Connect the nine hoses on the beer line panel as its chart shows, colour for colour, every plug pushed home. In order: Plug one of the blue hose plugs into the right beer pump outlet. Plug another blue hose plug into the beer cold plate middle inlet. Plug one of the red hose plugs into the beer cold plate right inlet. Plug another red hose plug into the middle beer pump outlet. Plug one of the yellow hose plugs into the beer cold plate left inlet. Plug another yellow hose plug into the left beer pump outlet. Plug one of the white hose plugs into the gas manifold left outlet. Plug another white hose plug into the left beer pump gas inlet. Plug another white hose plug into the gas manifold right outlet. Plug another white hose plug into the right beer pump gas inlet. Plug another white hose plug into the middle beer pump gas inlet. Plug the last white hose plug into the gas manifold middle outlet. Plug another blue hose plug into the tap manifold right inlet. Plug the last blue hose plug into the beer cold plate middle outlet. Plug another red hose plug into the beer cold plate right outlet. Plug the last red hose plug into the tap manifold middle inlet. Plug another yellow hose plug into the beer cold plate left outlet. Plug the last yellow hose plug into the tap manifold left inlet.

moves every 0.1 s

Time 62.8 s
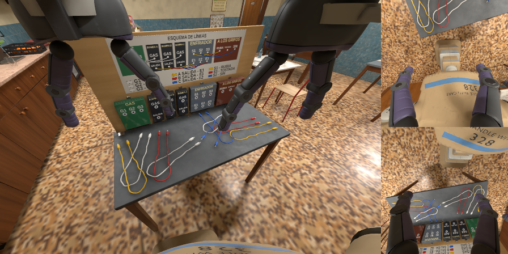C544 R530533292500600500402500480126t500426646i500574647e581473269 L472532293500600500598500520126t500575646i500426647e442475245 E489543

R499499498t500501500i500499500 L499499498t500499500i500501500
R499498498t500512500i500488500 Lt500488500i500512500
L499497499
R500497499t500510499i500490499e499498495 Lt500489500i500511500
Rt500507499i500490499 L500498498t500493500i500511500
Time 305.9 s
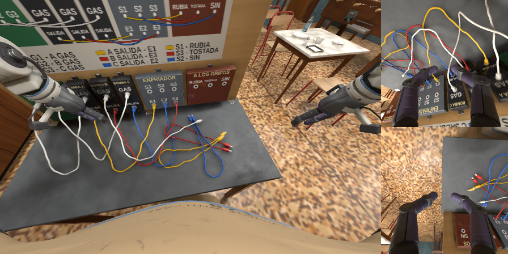C555 R590583315496598520402500482027t500478646i500521646e630509263 L422586321507596526404499529027t500522646i500478646e374508270 E500554

L546505519507512497500e522496526
L547506520507512496500e523497526
L546506519507512496500
L547506520507513496500
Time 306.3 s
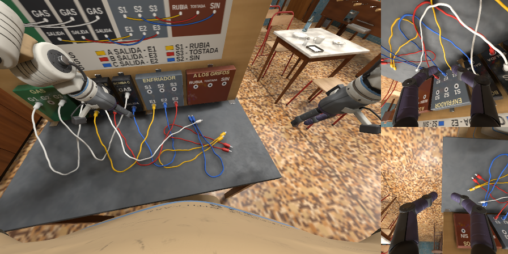C555 R590584315496598520402500482027t500478646i500521646e630509263 L442589330516593533411500546027t500522646i500478646e384507282 E500554

L547506520507513496500
L546506521507513495500
L546506521507512495500e524510521
L546506521507512495500e525511520
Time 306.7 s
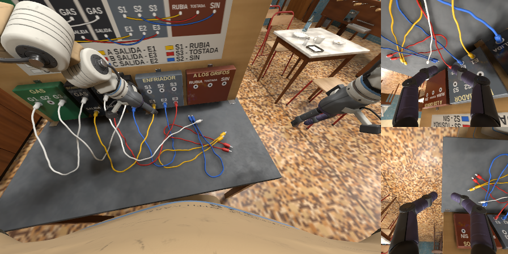C555 R590584314496598520402500482027t500478646i500521646e630509263 L460592338526589536419500559027t500522646i500478646e394510292 E500554

L546506521506513495500e525513519
L545506521506513494500e524517518
L545506521506512494500e524516516
L546506521506512494500
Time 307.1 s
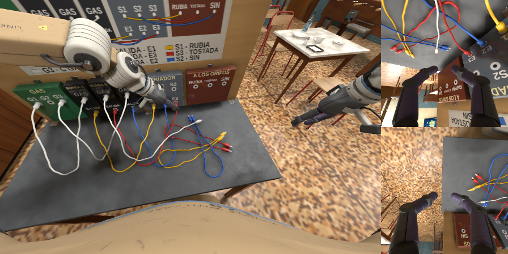C555 R590584314496598520402500482027t500478646i500521646e630509263 L483595348541584537433500574027t500522646i500478646e406516299 E500554

L545506521506512494500
L544507521505512493500
L542511521505512493500
L535523518504510494500
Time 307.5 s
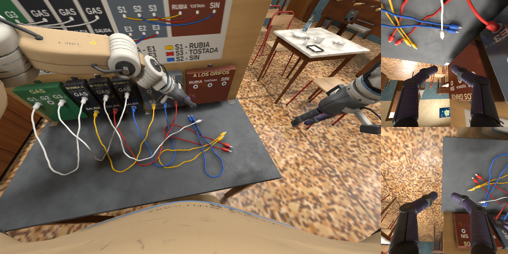C555 R590584314496598520402500482027t500478646i500521646e630509263 L502600357554577533447501585027t500522646i500478646e417524305 E500554

L525536513504508496500
L513546507503505497500
L504548502e513536502
L500544500e512531500
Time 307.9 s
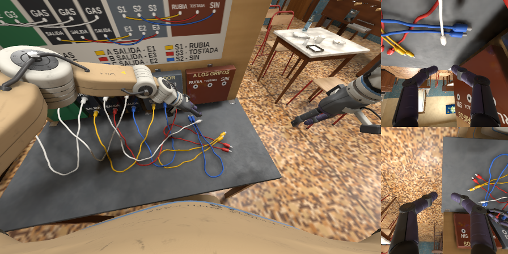C555 R590584314496598520402500482027t500478646i500521646e630509263 L508619359558575531453501588027t500522646i500478646e426539307 E500554

L499535500501500499500
L499524500501501499500
L499513500
hold
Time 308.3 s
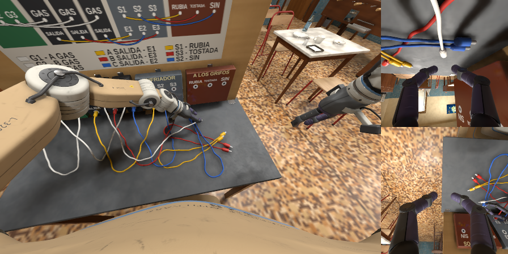C555 R590584314496598520402500482027t500478646i500521646e630509263 L508629360559574530454501589027t500522646i500478646e428548306 E500554

L498501499
hold
hold
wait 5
L505505501501498500500
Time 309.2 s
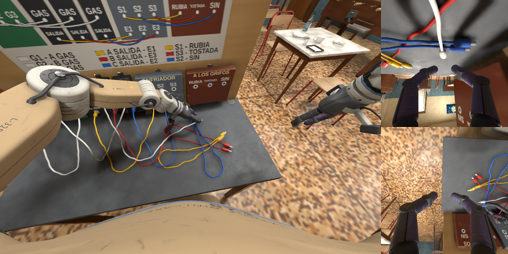C555 R590584314496598520402500482027t500478646i500521646e630509263 L508629360559574531454500589027t500522646i500478646e428548306 E500554

L511513502501496500500
L512520502500496500500
L509523502500497500500
L505518500
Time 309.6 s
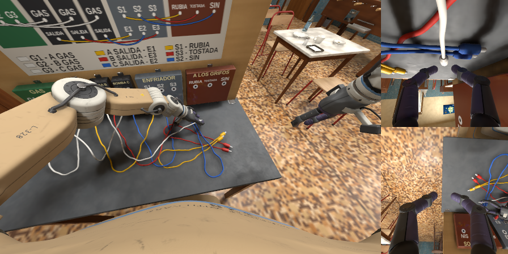C555 R590584314496598520402500482027t500478646i500521646e629509263 L512637362558574534449500586027t500522646i500478646e436556305 E500554

L501510499
L498503498
L495500496
L493500495
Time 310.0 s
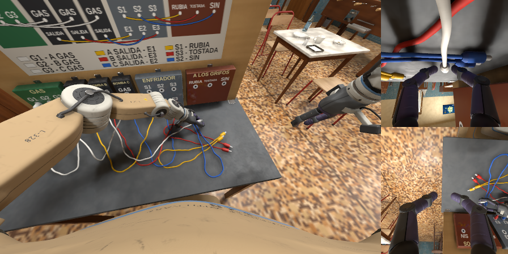C555 R590584314496598520402500482027t500478646i500521646e629509263 L512640362558574534449500586027t500522646i500479646e436558304 E500554

L492500495
L493500495t500500501i500500501
L495500496
L496500497
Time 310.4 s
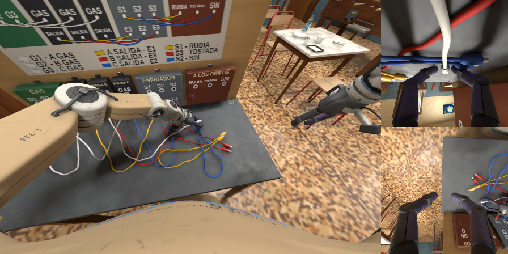C555 R590584314496598520402500482027t500478646i500521646e629509263 L511640360558574535449500586027t500522646i500479646e434557305 E500554

hold
Li500499500
hold
hold
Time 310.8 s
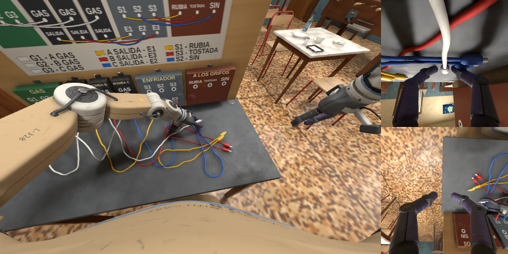C555 R590584314496598520402500482027t500478646i500521646e629509263 L510640360558574535449500586027t500522646i500479647e433557305 E500554

L493499495
L489497493
hold
hold
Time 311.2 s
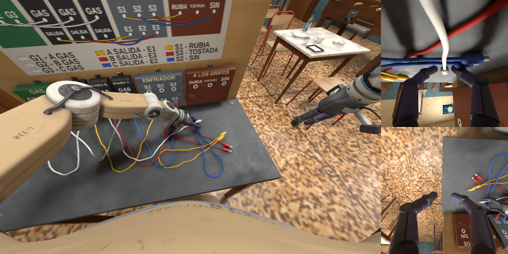C555 R590584314496598520402500482027t500478646i500521646e629509263 L508640359557574535449500586027t500522647i500478647e430556305 E500554

hold
L499498498
hold
Lt500494500i500505500
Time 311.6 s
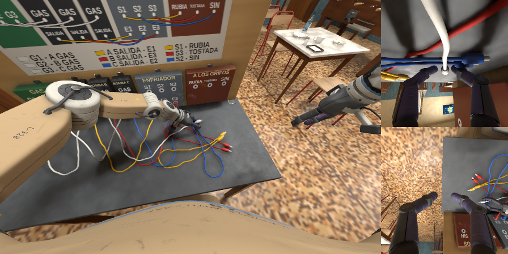C555 R590584314496598520402500482027t500478646i500521646e630509263 L508640359557574534449500586027t500522647i500478647e430556305 E500554

L498499498
L497499498t500494500i500505500
Lt500494500i500505500
Lt500494500i500505500
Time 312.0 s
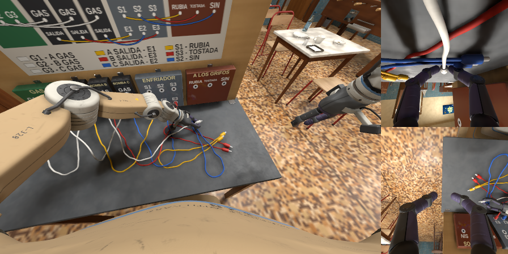C555 R590584314496598520402500482027t500478646i500521646e630509263 L507640359558574534449500586015t500515647i500483647e430556305 E500554

L499498499t500498499i500501499
Lt500490495i500515493
Lt500479489i500531483
Lt500470482i500542472
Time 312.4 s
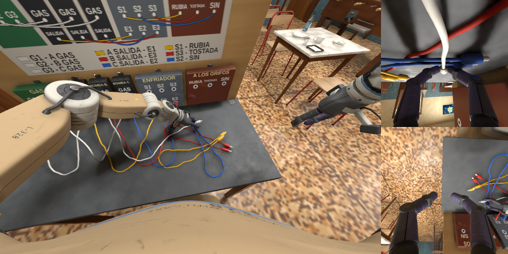C555 R590584314496598520402500482027t500478646i500521646e630509263 L507640359558574534449500586011t500512646i500485646e430556305 E500554

Li500541473
Lt500472483
L499498499
L499491499500499500500t500473484
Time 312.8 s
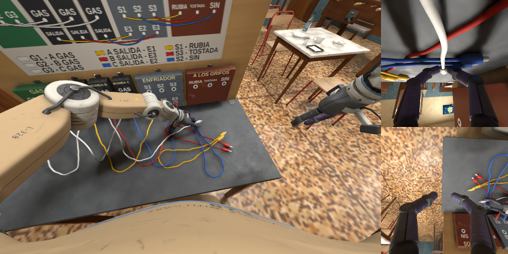C555 R590584314496598520402500482027t500478646i500521646e630509263 L507640359558574534449500586010t500511645i500485646e430556305 E500554

L499482499
L499471499e495479504
L499462499500499500500e495472505
L499456499500498500500
